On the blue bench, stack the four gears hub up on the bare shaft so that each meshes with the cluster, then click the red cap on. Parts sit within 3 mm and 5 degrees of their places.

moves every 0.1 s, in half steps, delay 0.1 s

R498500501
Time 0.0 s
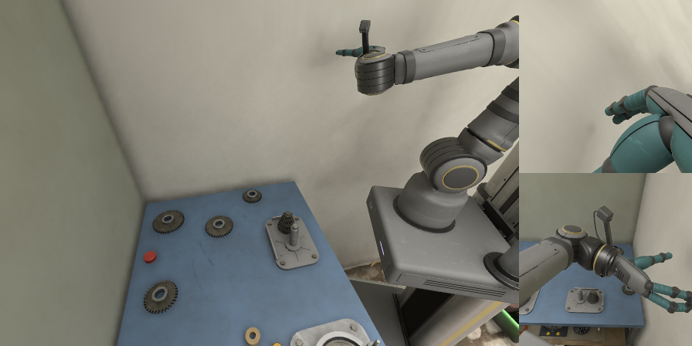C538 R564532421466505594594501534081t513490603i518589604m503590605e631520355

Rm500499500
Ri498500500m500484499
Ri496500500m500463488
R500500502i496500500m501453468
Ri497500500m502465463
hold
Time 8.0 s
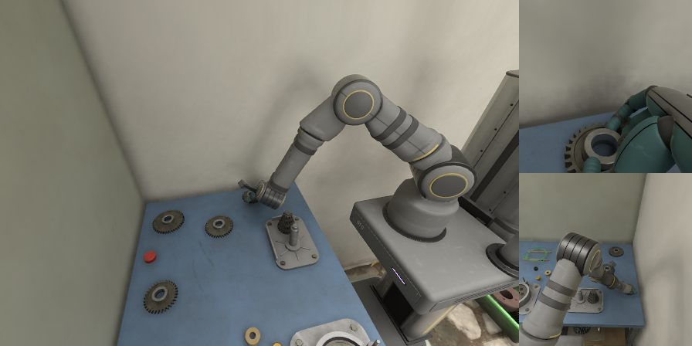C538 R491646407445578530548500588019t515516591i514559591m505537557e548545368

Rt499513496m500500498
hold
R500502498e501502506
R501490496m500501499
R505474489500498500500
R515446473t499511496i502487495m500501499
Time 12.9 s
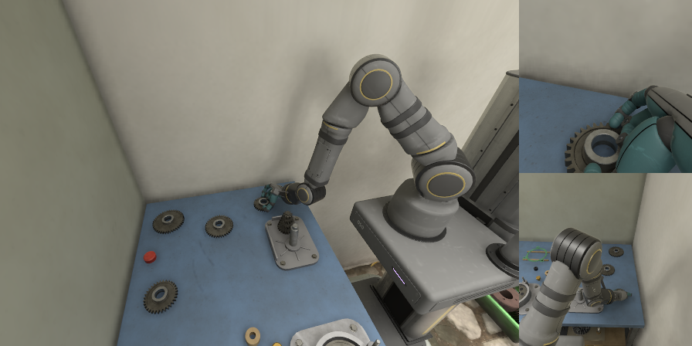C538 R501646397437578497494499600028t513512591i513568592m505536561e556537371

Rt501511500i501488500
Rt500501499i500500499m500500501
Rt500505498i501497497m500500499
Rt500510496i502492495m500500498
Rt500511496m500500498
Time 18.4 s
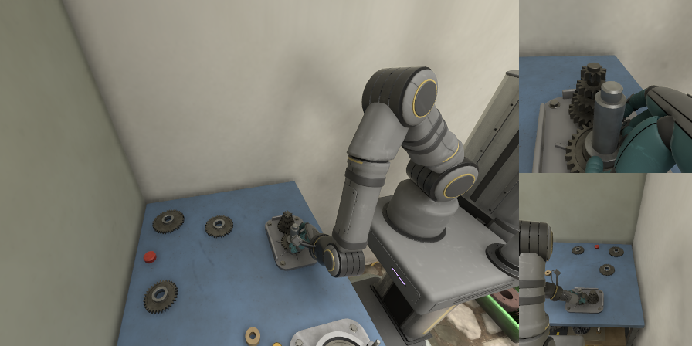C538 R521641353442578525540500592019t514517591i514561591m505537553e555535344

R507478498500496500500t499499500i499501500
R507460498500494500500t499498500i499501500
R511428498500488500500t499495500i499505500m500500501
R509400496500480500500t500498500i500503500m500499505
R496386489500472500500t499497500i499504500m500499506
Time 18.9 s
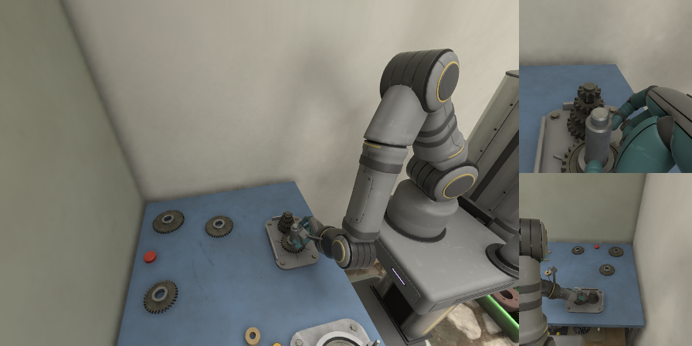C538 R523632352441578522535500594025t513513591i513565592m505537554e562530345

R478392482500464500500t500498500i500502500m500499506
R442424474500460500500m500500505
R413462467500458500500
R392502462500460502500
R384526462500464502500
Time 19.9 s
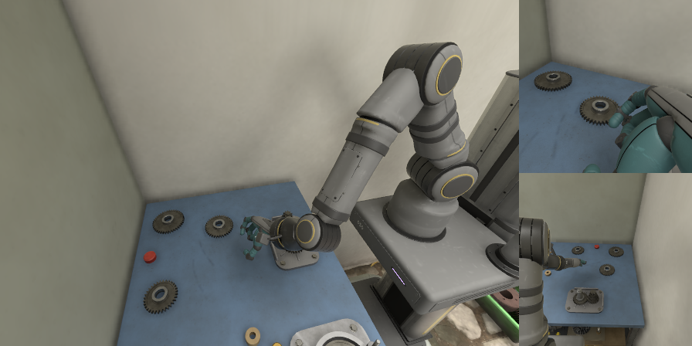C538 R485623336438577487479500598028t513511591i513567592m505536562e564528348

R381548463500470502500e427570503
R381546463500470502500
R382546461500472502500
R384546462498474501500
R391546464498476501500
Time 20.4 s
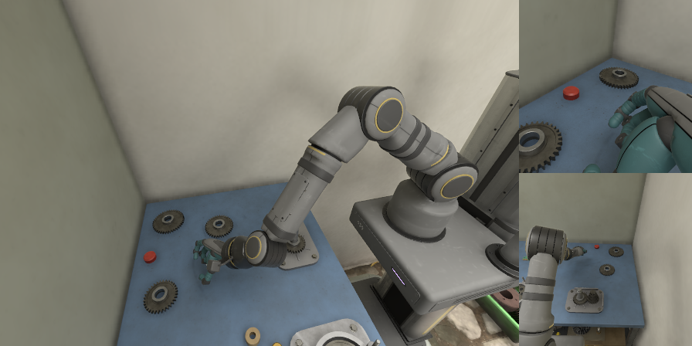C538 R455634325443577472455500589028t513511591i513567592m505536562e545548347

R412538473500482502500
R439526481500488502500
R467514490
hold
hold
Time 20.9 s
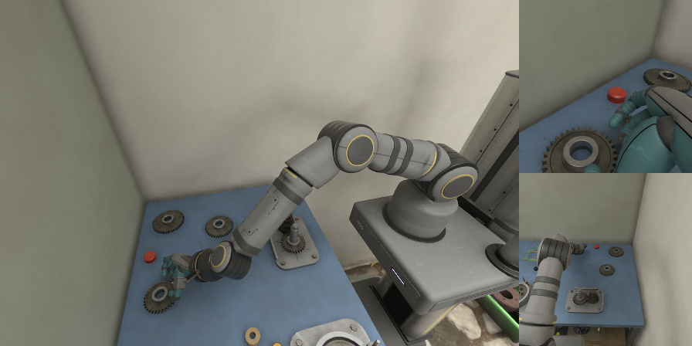C538 R442639321445577467447500585028t513511591i513567592m505536562e540559346

hold
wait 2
R491506496
R483512492
R476518488
R474522490498500500500
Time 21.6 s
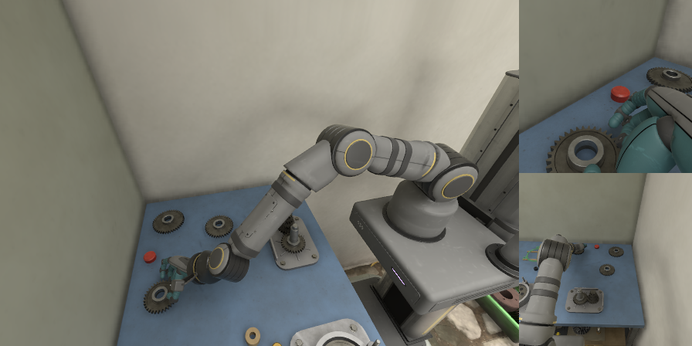C538 R441641320445577466447500585028t513511591i513567592m505536562e539562345

R479524493
R489522495
R496518499
R500516500
hold
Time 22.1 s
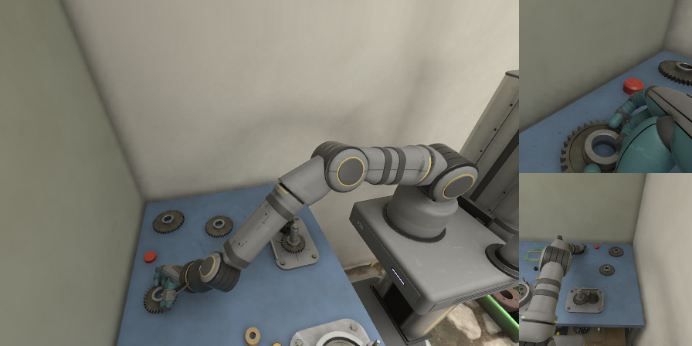C538 R437645318445577466447500585028t513511591i513567592m505536561e537569343

R502512500m500500502
Rt501507500i500494500
Rt502512500i501489500
Rt501512500i501489500
Rt500501499i500500499m500500502
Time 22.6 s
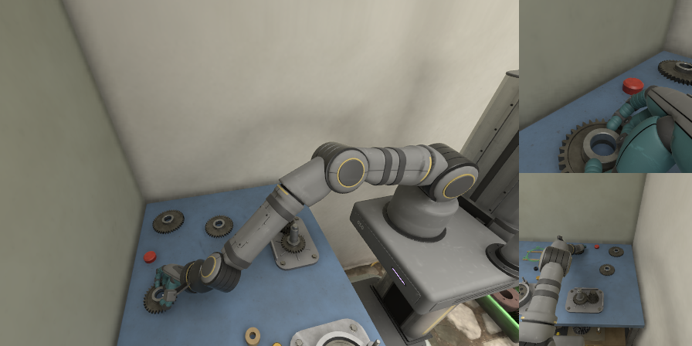C538 R437646319445577466447500585019t514516592i514560592m505536560e537570343

Rt500505498i501496497m500500499
Rt501510496i502491495m500500498
Rt501512496m500500498
Rt501515495i502488496m500500498
Rt500515495m500500498
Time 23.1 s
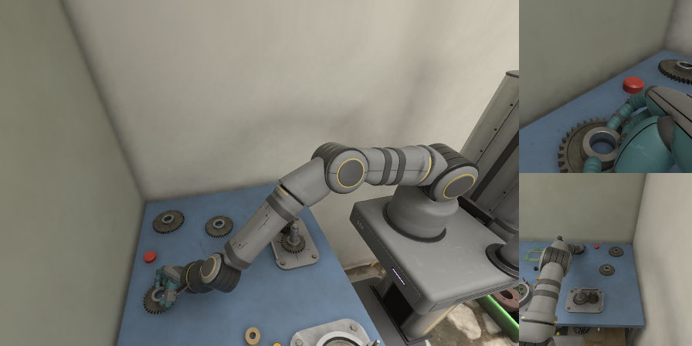C538 R437646318445577466447500585020t515516591i514560590m505537558e537570343

Rm500500498
Rm500500498
Rm500500498
R504498501500502500500
R509484504500508500500m500501498
R528466511500516500500
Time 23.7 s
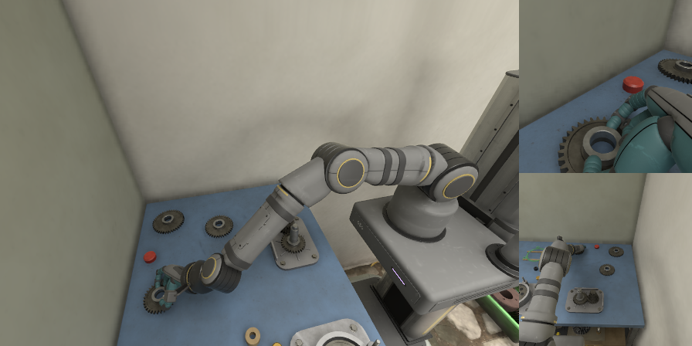C538 R438646318445577466448500585019t515517591i514560591m505537554e537570343

R558446522500522500500t500513496
R588438535500526500500t501514496
R607440544500526500500
R613446545500526500500t501514495
R614452546500530500500i502486495
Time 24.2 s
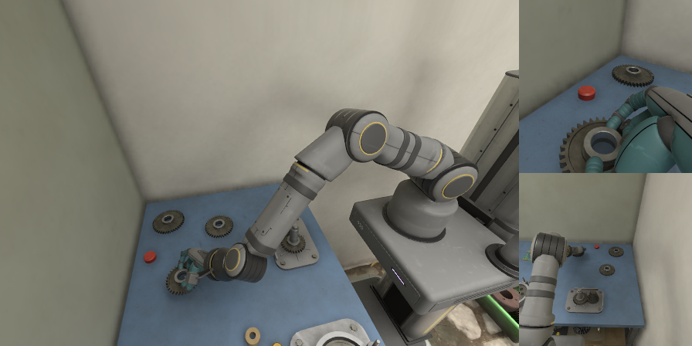C538 R454635325440576476464500593019t514517591i514561591m505538553e543553345

R614454546500534498500
R616456548500536498500
R616456548500536498500
R616456546500536498500
R614456546500536498500
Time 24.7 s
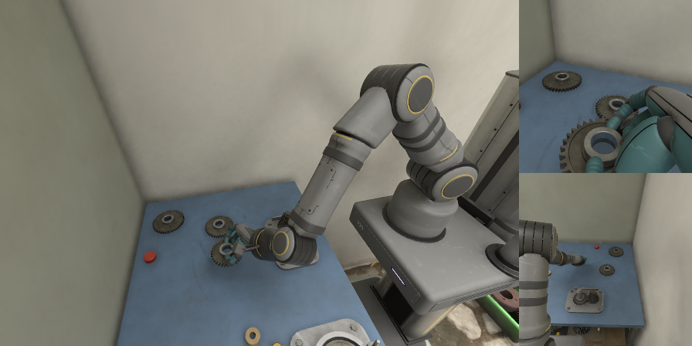C538 R483624337436576494492501600019t513517591i514561592m505538553e559532347

R614456546500536498500
R614458546500534500500
R616460548500532500500
R612472547500532498500
R609492545500534498500
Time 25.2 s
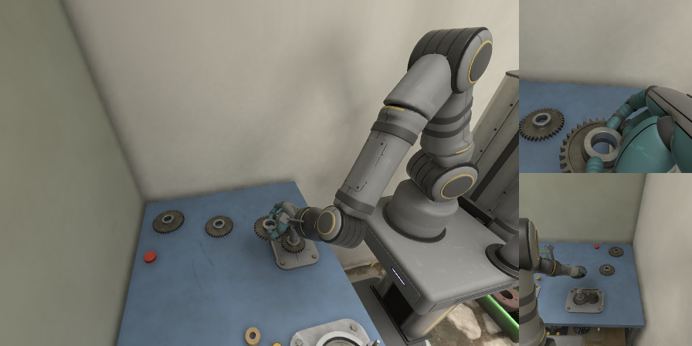C538 R506615347436576509515501599019t513517591i514561592m505538553e573523348

R586512535502532499500
R553528521502526499500
R524528512500518498500
R507518504
hold
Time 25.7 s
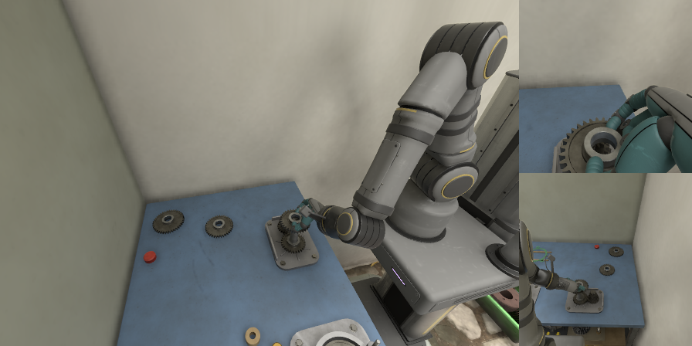C538 R521619353440577522534500594019t513517591i514561592m505538553e577521348

hold
hold
R500510502
R500520500
R498528500e465514502
R498530500e463516501
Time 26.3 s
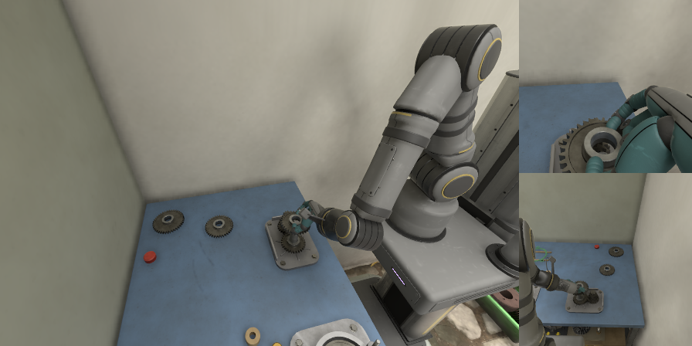C538 R521621353440577522535500594019t513517591i514561592m505538553e574522348

R500538502
R500544500
R500546500
R500544500
R500536502
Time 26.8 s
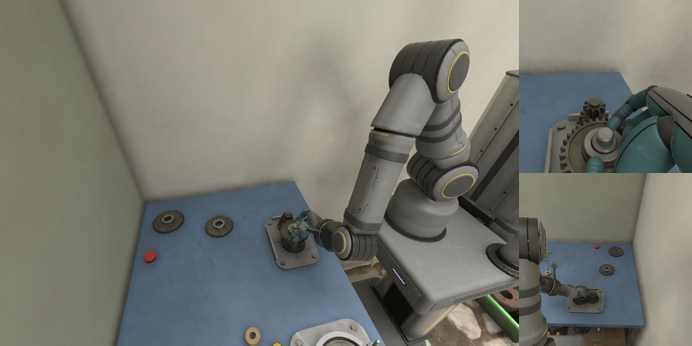C538 R521630353440577522535500594019t513517591i514561592m505538553e565528347

R500526502
R500518500
R500514500
R500508500
hold
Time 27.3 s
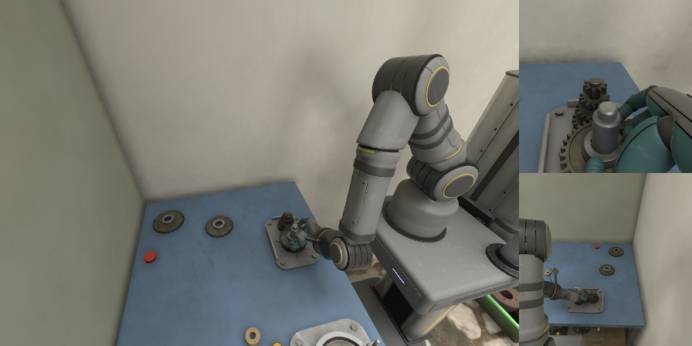C538 R521637353440577522535500594019t513517591i514561592m505538553e559532345

R500502502
hold
hold
Rt501507498i501493497
R500500500t499500500i500499500
R502498499t500499500i500501500
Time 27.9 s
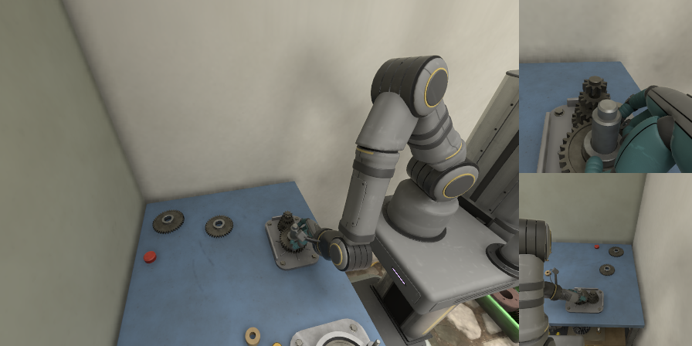C538 R521637353440577522535500594020t514517591i514561591m505538553e559532345

R507494498
R509482498t500499500i500501500
R511464496500498500500t500498500i500501500
R507436498t497493500i499508500m500499502
R498418501500494500500t499498500i499503500m500499505
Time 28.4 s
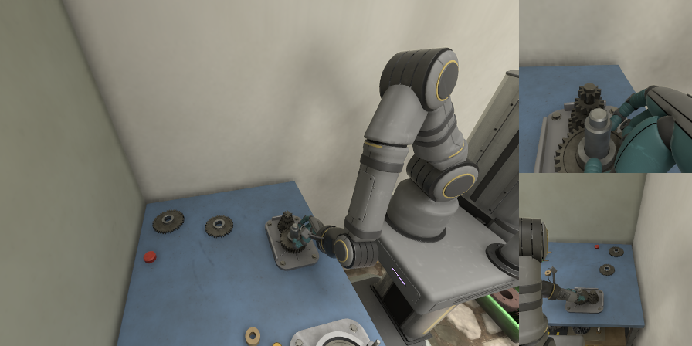C538 R523633352440577522534500594023t514515591i514563592m505538553e562530346

R470430513500494500500t499497499i499503499
R439460524500492500500t501499499m500500505
R410498534500492500500i500501500m500500505
R394524538500492500500
R389540541500494500500
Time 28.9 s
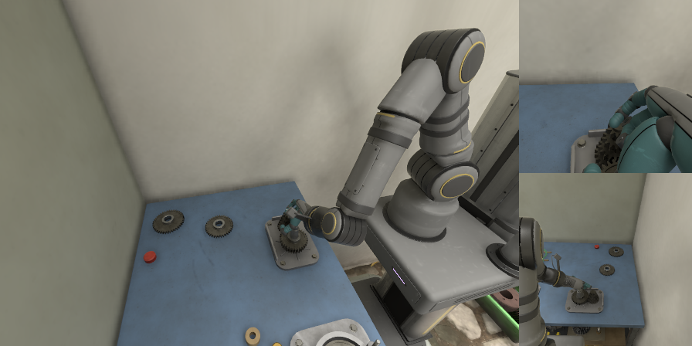C538 R512623356439577518529500596028t513511590i513567591m505537561e571524349

R389546543500494500500
R389548543500494500500
R389550541500494500500
R392548540500494502500
R398546539500494502500
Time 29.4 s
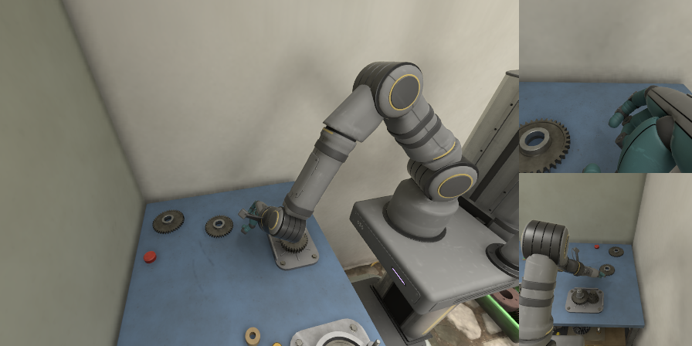C538 R486633365439578516525500597029t513511590i513568592m505537562e554535353

R418536532
R443526521
R471514510
R489506504
hold
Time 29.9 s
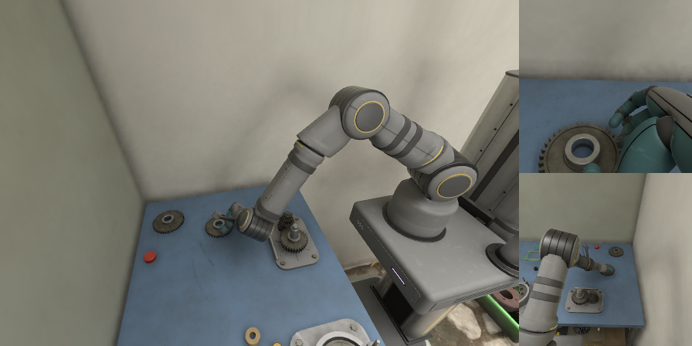C538 R471640371438577514523500597029t513511590i513568592m505537562e545546355

hold
R491504504
R482510508502498500500
R474516512
R474522512
R480522507
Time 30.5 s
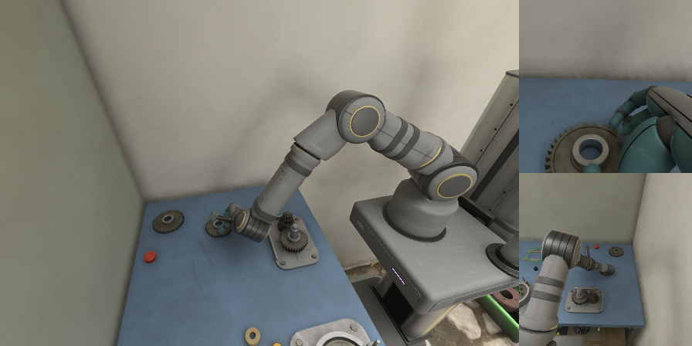C538 R469641372438577514522500598029t513511590i513568592m505537562e544549355

R489520504
R496518501
R498516501
R500512500
Rm500500502
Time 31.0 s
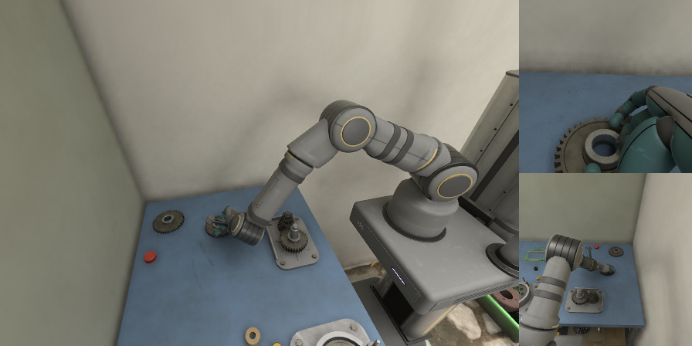C538 R466646373437577515522499598029t513511590i513568592m505537561e541554355

Rt501506500i501494500
Rt501511500i501489500
Rt501511500i501488500
Rt500502501i500495500
Rt499499499i500498498m500500502
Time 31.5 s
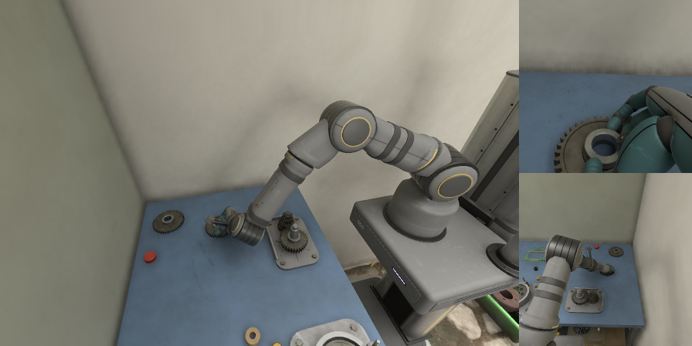C538 R466646373438577515522499598020t514516591i514560592m505537560e541554355

Rt500505498i502492496m500499500
Rt500511496i502488494m500500498
Rt501513496i502488495m500500498
Rt500515496i502486495m500500498
Rt500515495m500500498
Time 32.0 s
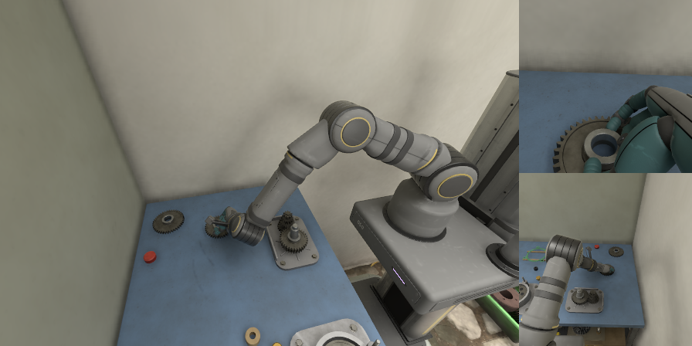C538 R466646373438577514522499598020t515516591i514559591m505537557e541554355

Rm500500498
Rm500500498
hold
Rm500500498
R500498500
R504484499499502498500
R518458494498506500500i503485494m500501499
R538428487500508500500t500512496i503486494
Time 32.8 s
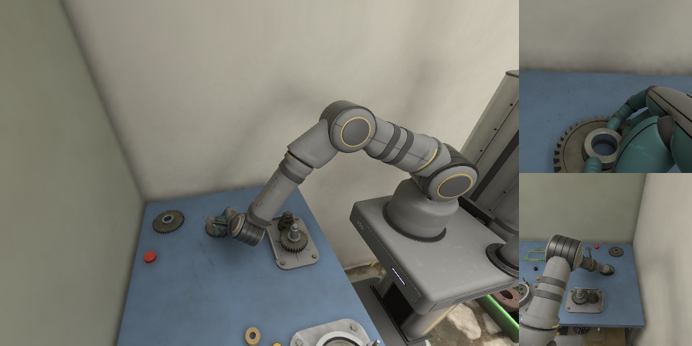C538 R466646373438577514522500597019t514517591i514559592m505537554e542553355

R558408479500510500500t501514495i503484493e549424501
R572404474500508500500e560418500
R581408470500508500500e568420498
R588414468500510500500
R594424467500512498500
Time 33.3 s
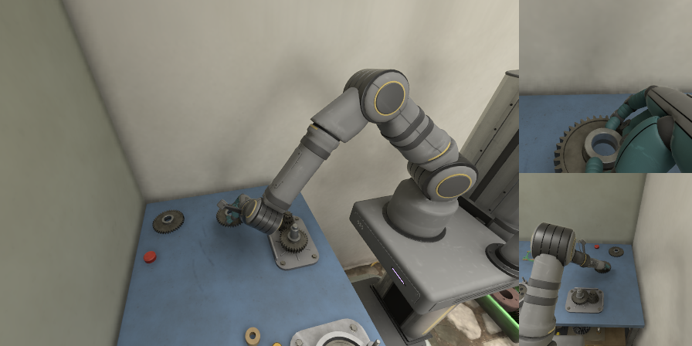C538 R481625367439577518529500596019t513517591i515559592m505538553e556533355

R601434465500512498500
R606452462500512498500
R613470459500514500500
R613492459500514500500
R610512461500512498500
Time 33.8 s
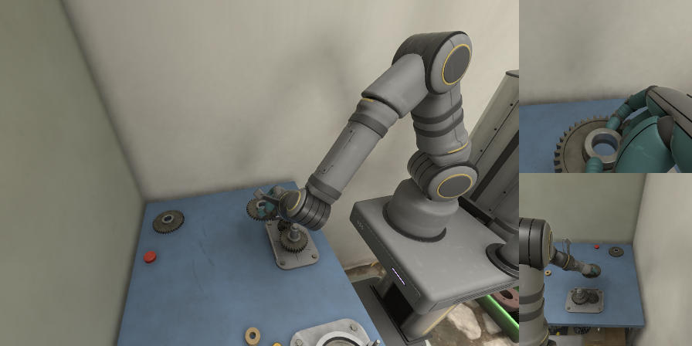C538 R503614360441577523537500593019t513517591i514559592m505538553e570524352

R592524469500510498500
R561532478
R531528489500506498500
hold
hold
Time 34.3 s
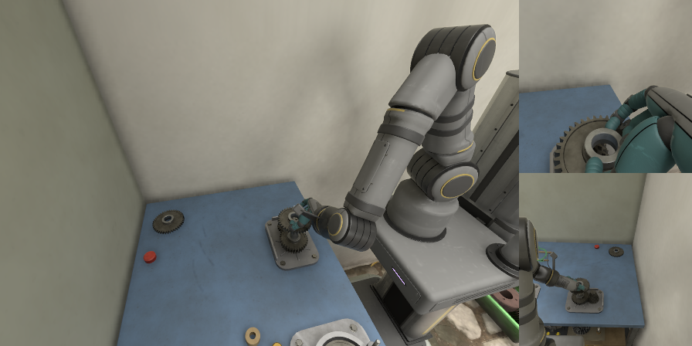C538 R521619353443577528544499590019t513517591i514559592m505538553e572523348

hold
hold
R500506500498496500500
R500516500498492500500
R502524500
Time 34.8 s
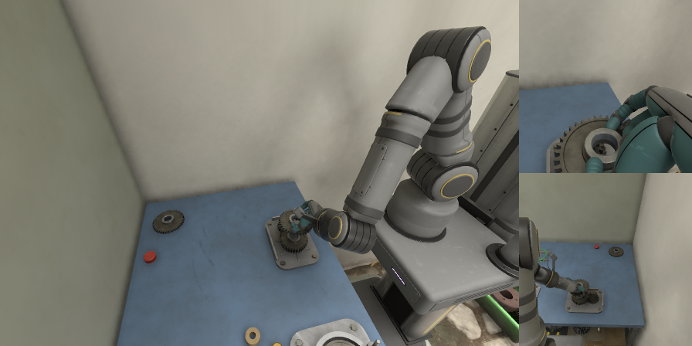C538 R521620353443577527543500590019t513517591i514559592m505538553e572523348

R502526500
R500528500
R498530501
R500532502
R500530500500500500500
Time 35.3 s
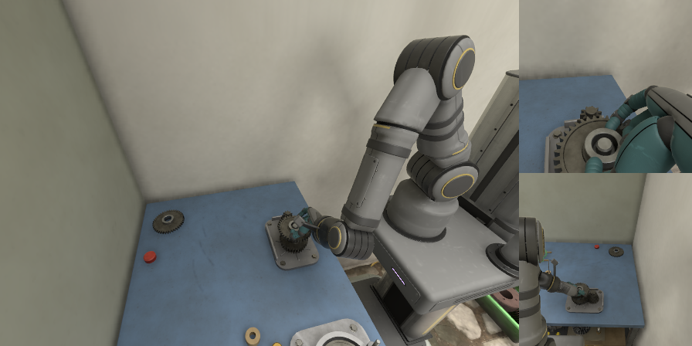C538 R521627353442578526541500591019t514517591i514559592m505538553e567526348

R500524500
R500518500
R500516502
R500512502
R500508500
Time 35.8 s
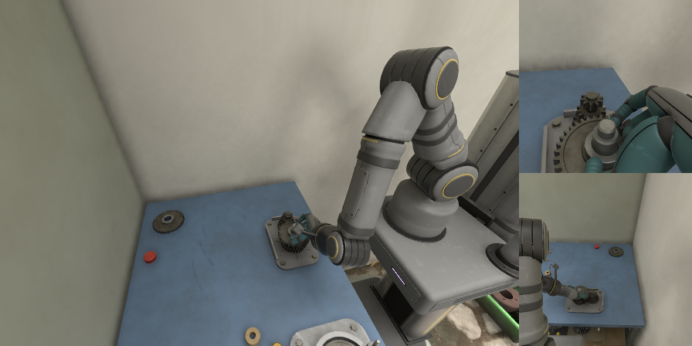C538 R521632353442577526541500591019t514517591i514559592m505538553e562529346

R500502500
hold
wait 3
R500500500t502512496i502486494
Rt501506499i501493498
R504498499t499500500i500500501
